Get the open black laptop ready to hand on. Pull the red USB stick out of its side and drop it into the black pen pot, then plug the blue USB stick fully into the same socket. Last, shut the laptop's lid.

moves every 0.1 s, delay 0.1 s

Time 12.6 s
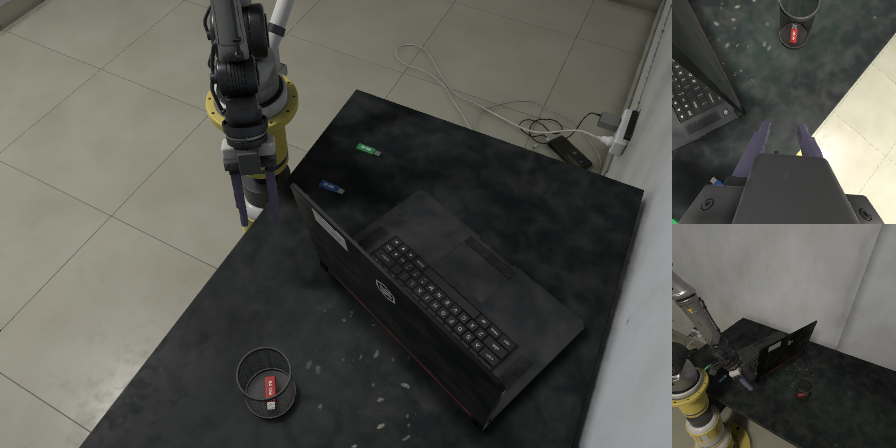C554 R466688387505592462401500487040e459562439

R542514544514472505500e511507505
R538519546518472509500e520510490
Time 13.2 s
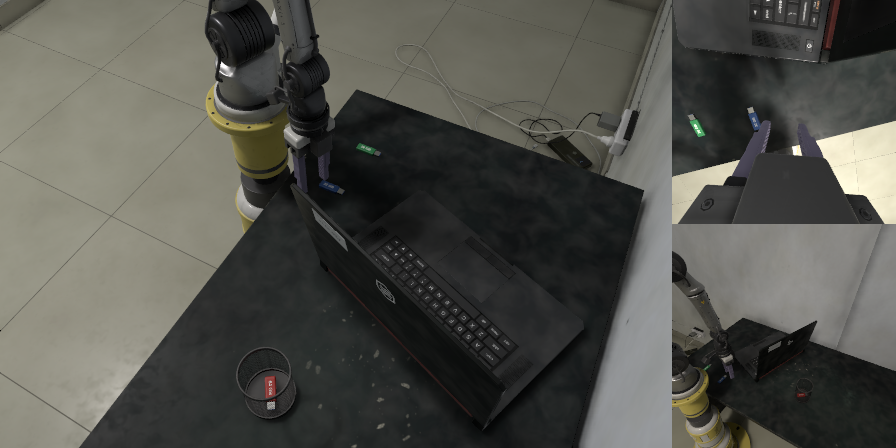C554 R488700420497600500428498430040e475567434

R513514527507480508500
R509508516504487504500
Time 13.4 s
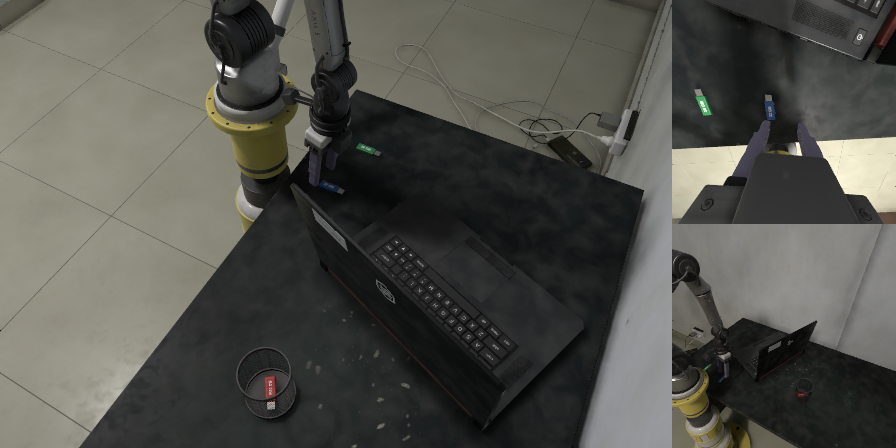C554 R491704428487599508443499418040e485571433

R505504508502494501500
hold
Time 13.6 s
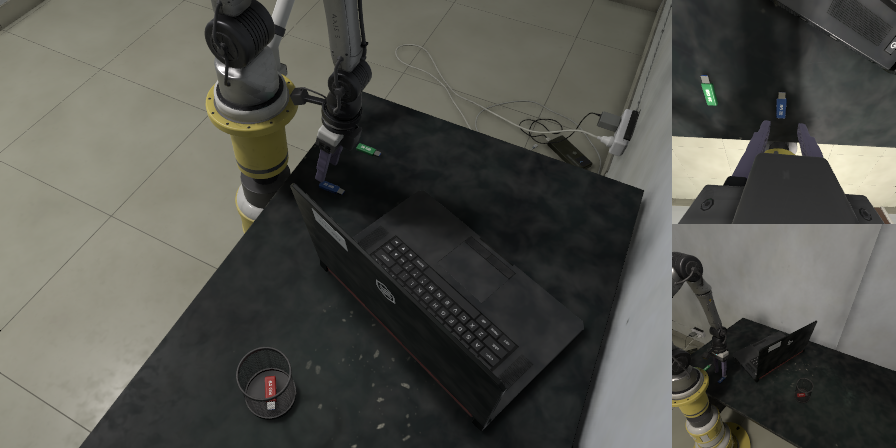C554 R493706432482598509452499412040e490573434

hold
hold
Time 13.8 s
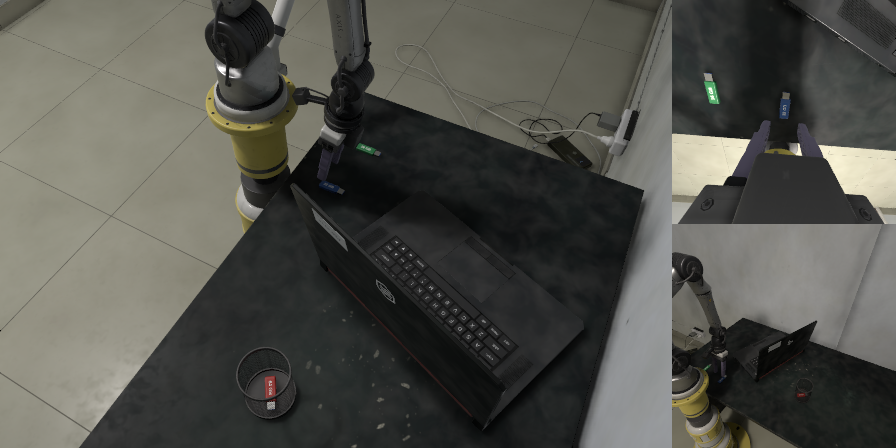C554 R493706433482598509453500412040e491573434

hold
R501508499
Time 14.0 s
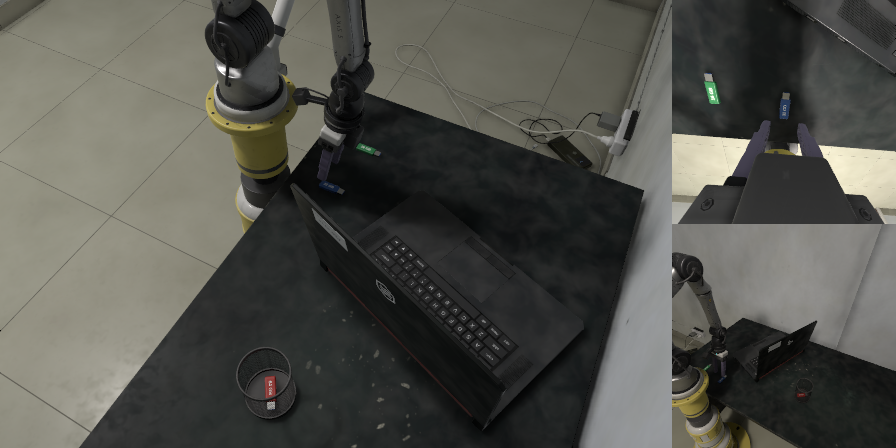C554 R493706433482598509453500412040e491573434

R501516499
R500524500
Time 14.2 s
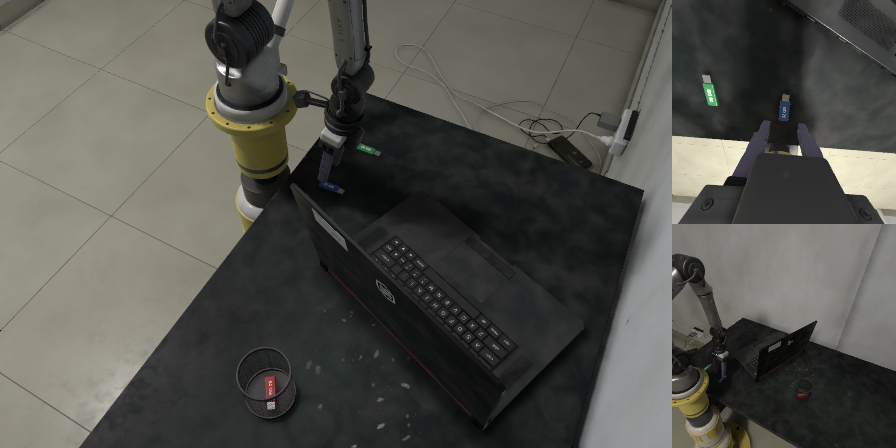C554 R494708432482598509453500412040e492574434

R501527500
R501523500
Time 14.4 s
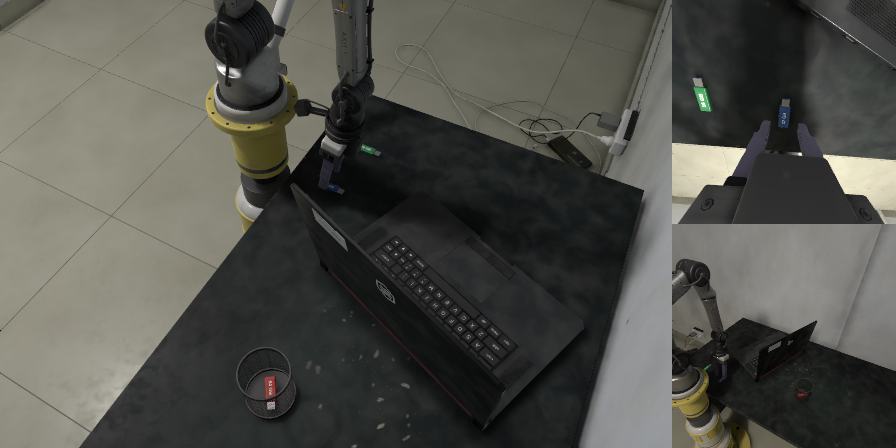C554 R494712432482598510453500412040e495579432

R500516500500500500500
R500508500
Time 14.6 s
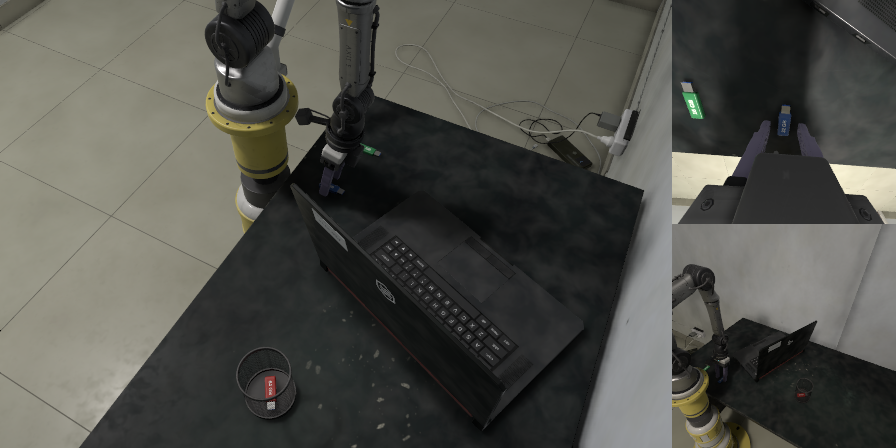C554 R494718432482598510453500412040e499584430

R500503500
hold
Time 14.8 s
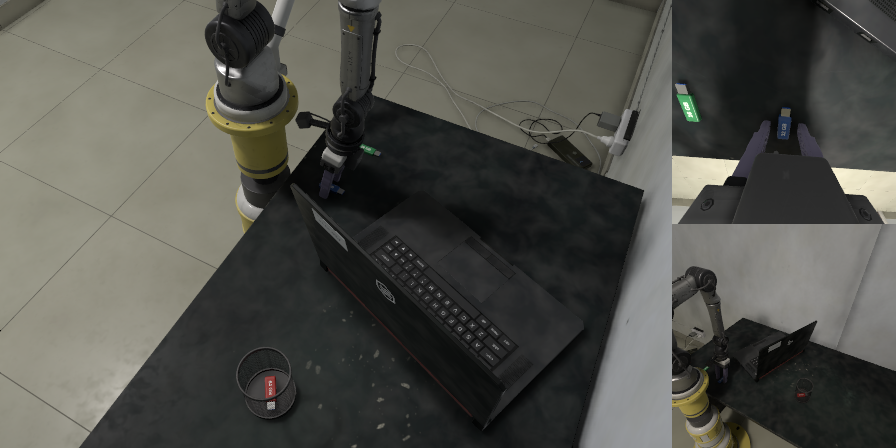C554 R494720432482598510453500412040e501586429

R500500500500500500460
hold
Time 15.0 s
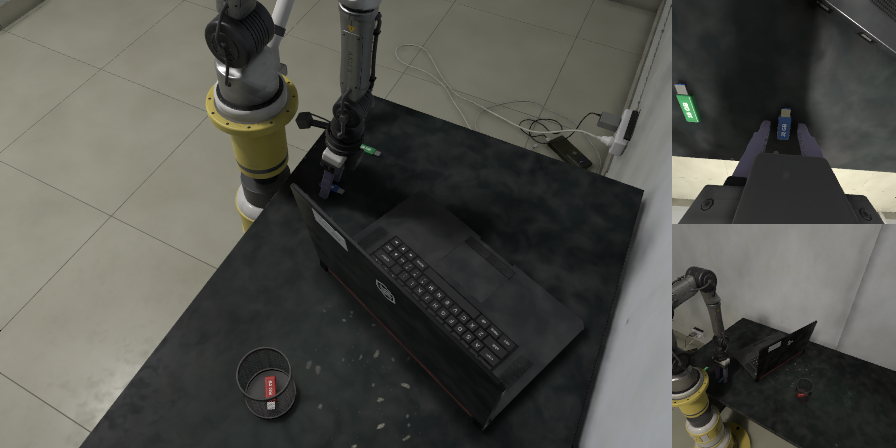C554 R494720433482598510453500412038e501586429

hold
hold
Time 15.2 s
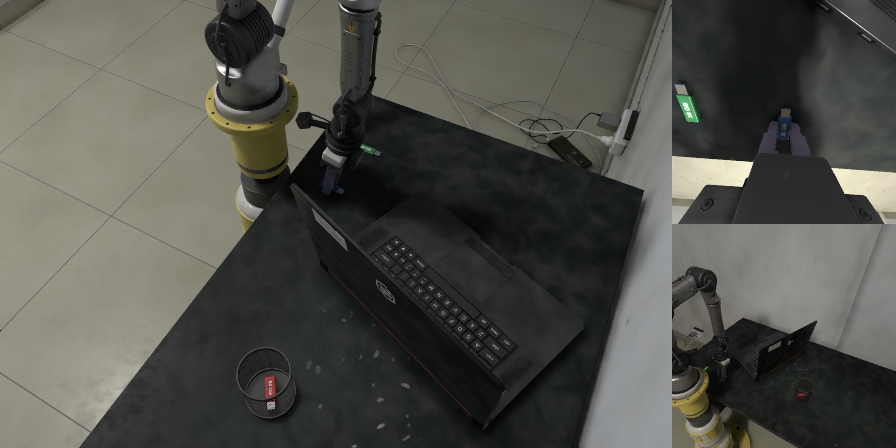C554 R494720433482598510453500412017e501586429

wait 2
R501495497500501500500
R503489494500503500500
